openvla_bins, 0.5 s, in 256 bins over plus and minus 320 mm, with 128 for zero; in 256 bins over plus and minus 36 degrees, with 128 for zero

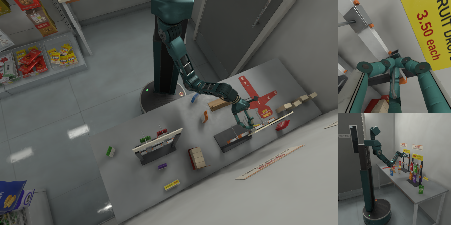R 435 74 957, 43 90 -9, -69 26 -68, 0, tips 0 -8 152, 7 4 152, -8 4 152. Base. Camera 1226, 7 -35 -94

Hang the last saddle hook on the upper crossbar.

127 131 136 116 133 122 0 128 128 128 128 128 128 128 128 128 128 128 128
